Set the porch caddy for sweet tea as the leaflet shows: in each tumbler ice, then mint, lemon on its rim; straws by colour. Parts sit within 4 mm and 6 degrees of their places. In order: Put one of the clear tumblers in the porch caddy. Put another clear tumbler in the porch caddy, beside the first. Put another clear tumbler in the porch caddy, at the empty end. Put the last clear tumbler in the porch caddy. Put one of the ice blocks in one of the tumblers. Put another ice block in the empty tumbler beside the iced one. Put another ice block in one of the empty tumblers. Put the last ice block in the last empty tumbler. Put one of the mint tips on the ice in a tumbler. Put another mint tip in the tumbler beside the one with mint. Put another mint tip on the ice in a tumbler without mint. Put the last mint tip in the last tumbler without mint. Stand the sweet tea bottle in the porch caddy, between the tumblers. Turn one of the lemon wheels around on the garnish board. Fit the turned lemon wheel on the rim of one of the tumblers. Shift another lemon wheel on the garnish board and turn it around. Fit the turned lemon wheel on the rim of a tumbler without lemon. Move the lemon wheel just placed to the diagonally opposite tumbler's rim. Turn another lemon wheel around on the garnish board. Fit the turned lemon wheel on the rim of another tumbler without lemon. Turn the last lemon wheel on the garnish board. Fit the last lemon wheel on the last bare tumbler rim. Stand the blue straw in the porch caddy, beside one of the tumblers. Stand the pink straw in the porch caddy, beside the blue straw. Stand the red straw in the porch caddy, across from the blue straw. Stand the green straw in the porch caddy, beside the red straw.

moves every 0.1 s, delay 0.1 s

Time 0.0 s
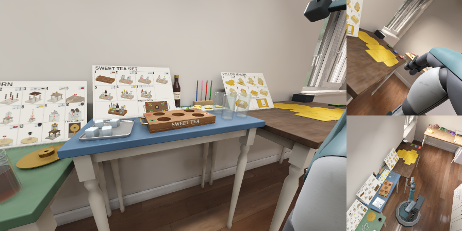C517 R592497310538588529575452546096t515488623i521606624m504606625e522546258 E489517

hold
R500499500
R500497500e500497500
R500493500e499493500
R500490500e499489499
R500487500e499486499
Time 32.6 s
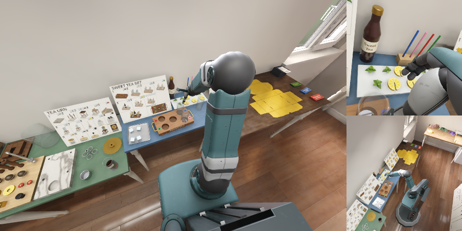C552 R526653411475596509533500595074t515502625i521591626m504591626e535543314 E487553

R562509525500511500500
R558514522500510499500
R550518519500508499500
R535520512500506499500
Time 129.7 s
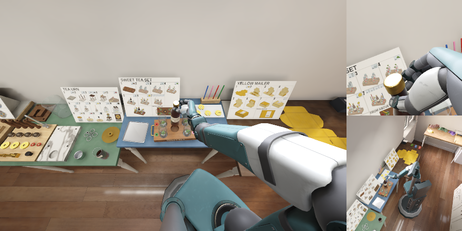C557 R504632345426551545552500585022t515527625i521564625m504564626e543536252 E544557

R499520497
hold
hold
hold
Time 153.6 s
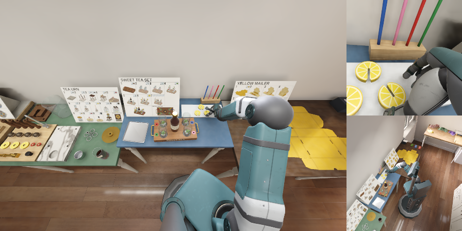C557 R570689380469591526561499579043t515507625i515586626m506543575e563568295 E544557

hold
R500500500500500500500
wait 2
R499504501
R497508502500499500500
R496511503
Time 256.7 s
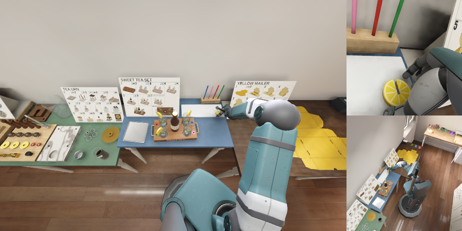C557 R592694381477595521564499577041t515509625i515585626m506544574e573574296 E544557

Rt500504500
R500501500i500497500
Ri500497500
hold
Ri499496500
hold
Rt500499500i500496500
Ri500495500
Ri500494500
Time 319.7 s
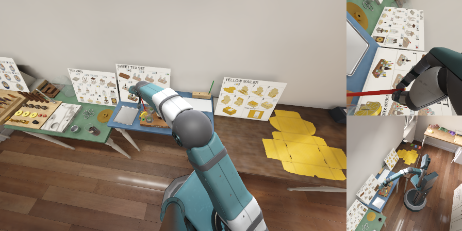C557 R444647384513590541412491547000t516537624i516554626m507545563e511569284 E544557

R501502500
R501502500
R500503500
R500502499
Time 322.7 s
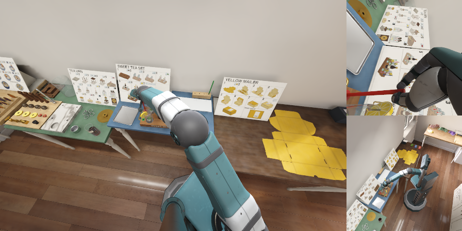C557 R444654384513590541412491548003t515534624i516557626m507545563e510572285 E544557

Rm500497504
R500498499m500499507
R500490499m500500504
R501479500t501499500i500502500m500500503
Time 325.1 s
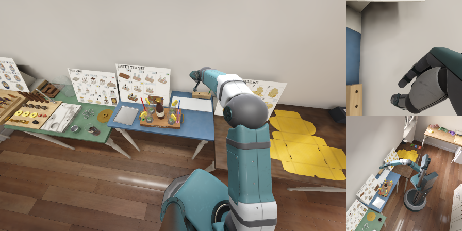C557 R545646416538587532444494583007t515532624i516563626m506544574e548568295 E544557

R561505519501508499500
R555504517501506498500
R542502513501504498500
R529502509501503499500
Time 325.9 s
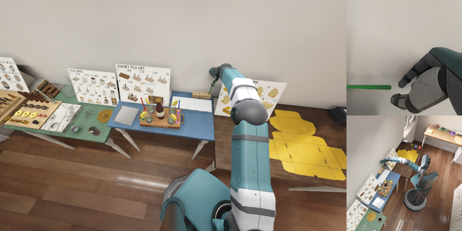C557 R578648427544586526457495590007t515532624i516563626m506544574e560582303 E544557

R498506499
R496513499500499500500
R495516499
R496515499
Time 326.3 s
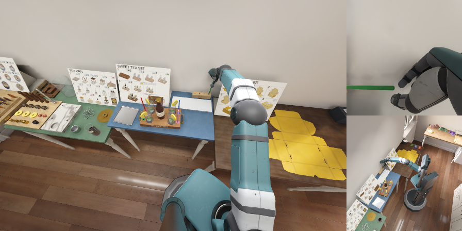C557 R577651427544586527456495590007t515532624i516563626m506544574e560582303 E544557

R497508499
R499502499
hold
Rt500505500i500494500
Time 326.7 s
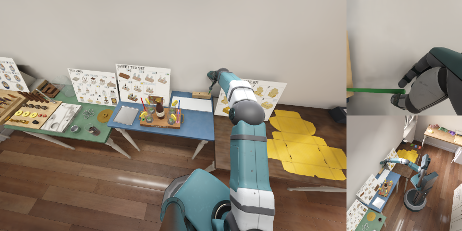C557 R576655426544586527456495589007t515532624i516563626m506544574e560583304 E544557

hold
Ri500494500
Rt500504500i501494500
Rt500504500i501494500
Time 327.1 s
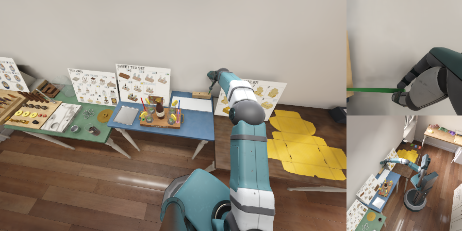C557 R576655426544586527456495590000t515536624i516557626m506544574e560583304 E544557

Rt501502499i501496498
Rt501506498i501493497m500500498
Rt501511496i501490495m501500497
hold
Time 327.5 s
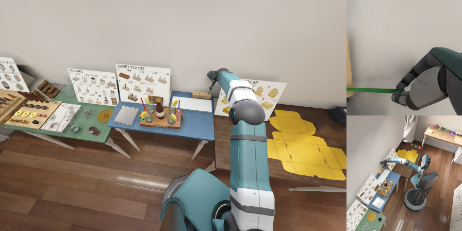C557 R576655426544586527456495590000t515536624i516555626m506544573e560583304 E544557

Rt501511496m500500497
Ri502490497m500500497
Rm500500497
Rm500500497
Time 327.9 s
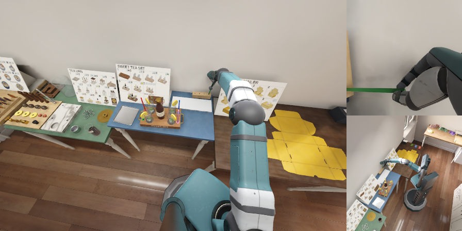C557 R576655426544586527456495590000t515537624i516555626m506544570e560583304 E544557

R500499500
R500493500m500500497
R500487500
R500483499m500500497
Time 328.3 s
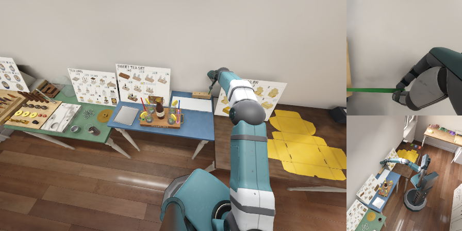C557 R576653426544586527456495590000t515537624i517555626m506544566e560583304 E544557

R500482499
R500481500
R500481500t502510497m500501498
R501481500
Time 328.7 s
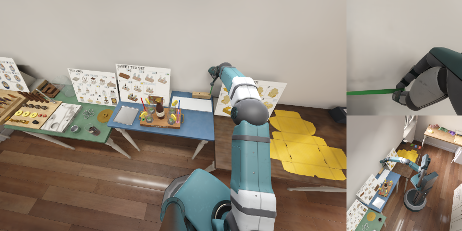C557 R576645426544586527456495589000t515537624i517555626m506544564e559580302 E544557

R500479500
R495473499500499500500
R486469498500498500500
R472470496500496500500
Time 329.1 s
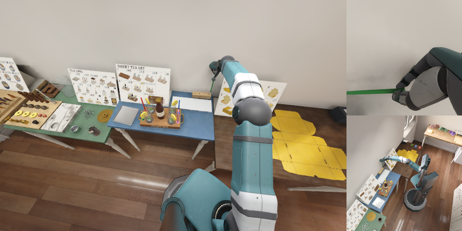C557 R574635426544586527455495589000t515537624i517555626m506545563e559577301 E544557

R459475495500494500500
R451481493500493500500
R448486492500493500500
R447487490500492500500
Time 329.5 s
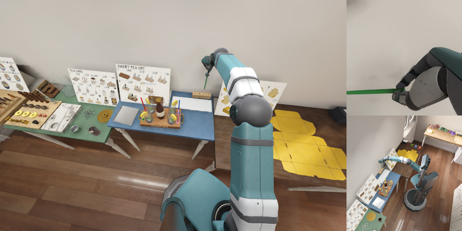C557 R557625424541586531447494585000t515537624i517555626m506545563e553570297 E544557

R447488489500492500500
R447489487499492500500
R447490486499492500500
R448489485500492501500
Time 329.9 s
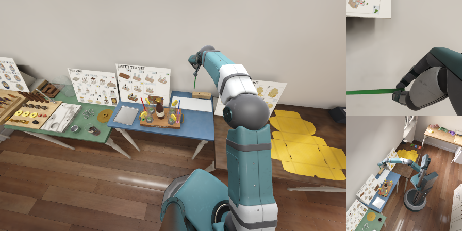C557 R535621419538586536438495578000t515537624i517555626m506545563e545565293 E544557

R448491483500492501500
R448491481500492500500
R448492480500492500500
R449492478500492500500
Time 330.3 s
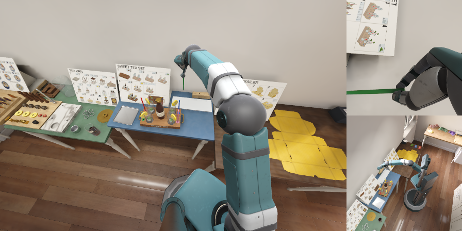C557 R513617412533585540429495570000t515537624i517555626m506545563e538560288 E544557

R450492476500492500500
R450494475499492500500
R451494474499492500500
R452495472500492501500
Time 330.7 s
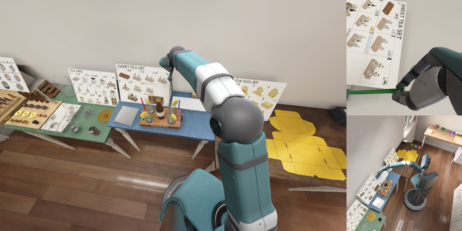C557 R492614403528586543421495561000t515537624i517555626m506545563e532556283 E544557

R453496470500492501500
R453496469500492500500
R453497469500491500500
R455498467499491500500
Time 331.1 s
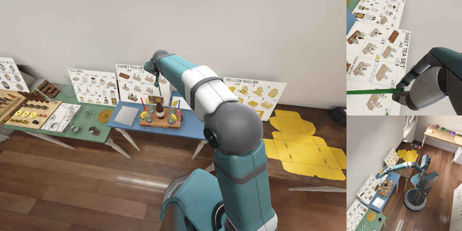C557 R472612390522585547414494551000t515537624i517555626m506545563e527552276 E544557

R456498466499492500500
R456498465500491500500
R457500464500491500500
R459505464500492500500
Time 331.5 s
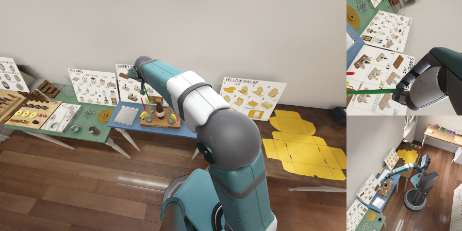C557 R454611377516585549408495539000t515537624i517555626m506545563e522550271 E544557

R461511465500492501500t503510497
R468525471500493500500
R475539477499495500500
R484549485499497500500
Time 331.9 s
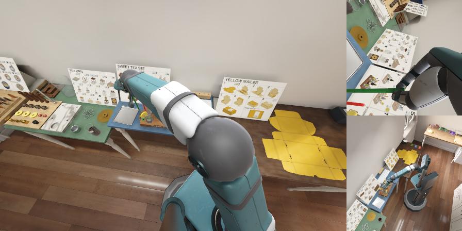C557 R439619364511585551405495529000t516537624i517555626m506545562e517549267 E544557

R491551491t501508498i501491497
R499546495t500505499i500494498m500500501
R505538497t500504499i500495498m500499502
R510526498m500499503
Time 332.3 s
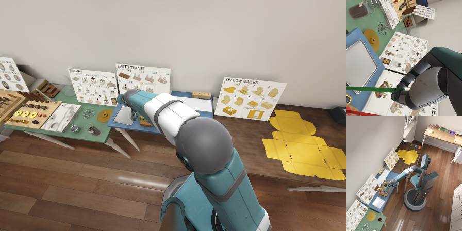C557 R437639360510586550404495528000t517537624i516555626m506545563e513554269 E544557

R511516499500501501500
R507506499500501501500m500500502
hold
hold
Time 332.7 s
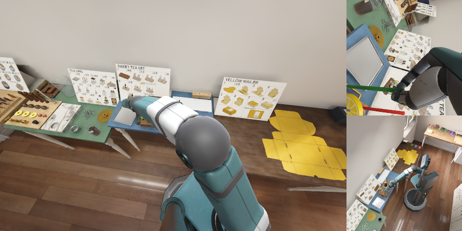C557 R440645360510586550404494529000t517537624i516555626m506544566e512555270 E544557

hold
R503501503500500498500
R505503506500499497500
R506503508499499496500
R506503507
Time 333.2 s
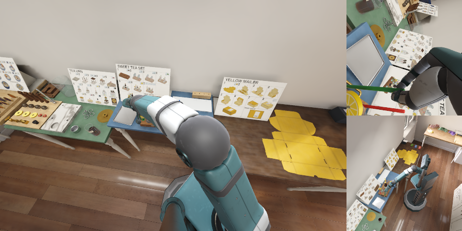C557 R441646361512586550404496528000t517537624i516555626m506544566e512555271 E544557

R503502504500500498500
R502501501
hold
R500499500500500500500
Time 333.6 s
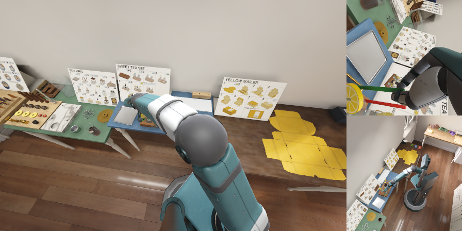C557 R443647363514586550404500528000t517537624i516555626m506544566e513556272 E544557

R500500500
R500501500
R500502500t499505499m500500501
R500502499
R500502499
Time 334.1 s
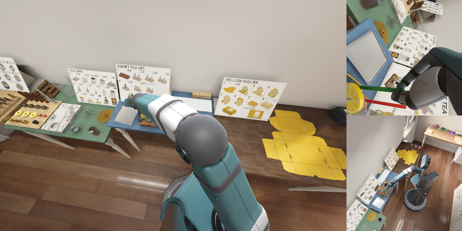C557 R443647363514586550404500528000t516537624i516555626m506544566e512557273 E544557

R500502500
R501502500
R501502500
hold
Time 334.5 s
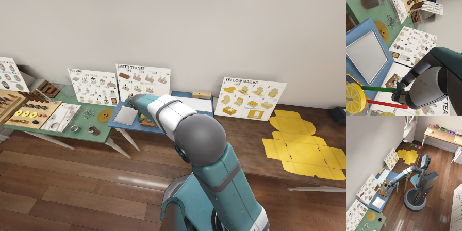C557 R443648363514586550404500528000t515536625i516555626m506544567e512557273 E544557

R500501500
hold
hold
hold
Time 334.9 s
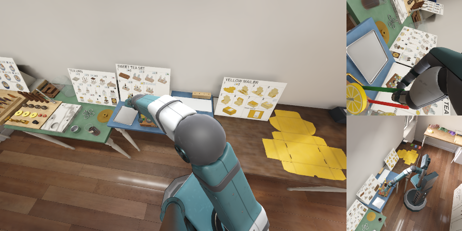C557 R443649363514586550404500528000t515536625i516555626m506544567e512557273 E544557

R500496499
R500493499
R500494499
hold
hold
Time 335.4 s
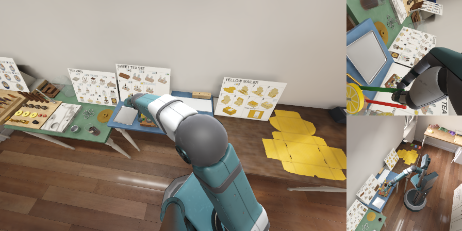C557 R443647363514586550404500528000t515536625i516555626m506544567e512556273 E544557

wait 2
R499500501
hold
R499501500
R500502499
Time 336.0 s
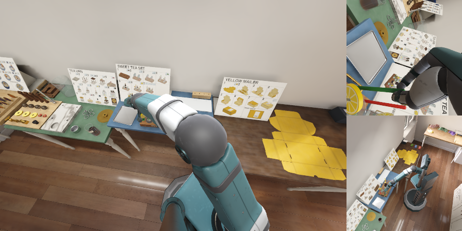C557 R442647363514586550404500528000t515536625i516555626m506544567e512557273 E544557

hold
R500502500
R500502500
R500502500
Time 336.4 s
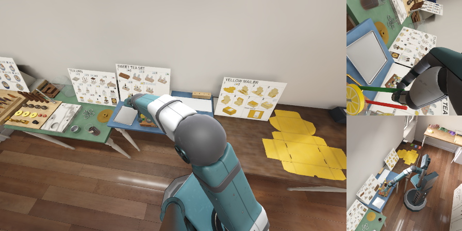C557 R442648363514586550404500528000t515536625i516555626m506544567e512557273 E544557

R501502500
R501502500
hold
hold
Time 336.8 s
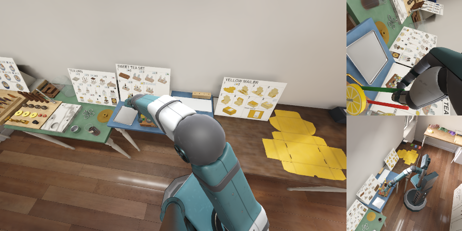C557 R442649363514586550404500528000t515536625i516555626m506544567e512557273 E544557

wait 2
R500501499
R500502499
R500502500
R500502500
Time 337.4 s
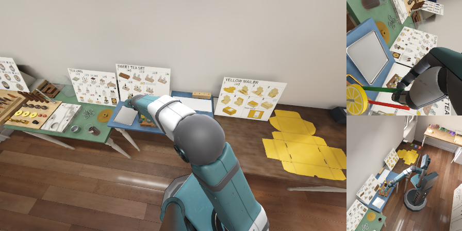C557 R442649363514586550404500528000t515536625i516555626m506544567e512558273 E544557

R500503500
R500504500
R501505500
R501505500500501501500
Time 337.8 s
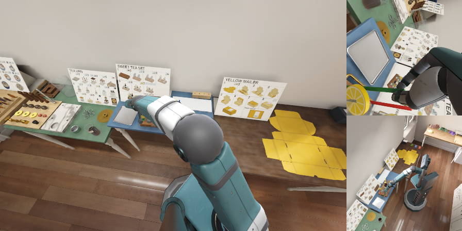C557 R442651363514586550404500528000t515536625i516555626m506544567e511558274 E544557

R501506499
R501506499
R500505500
R500504500
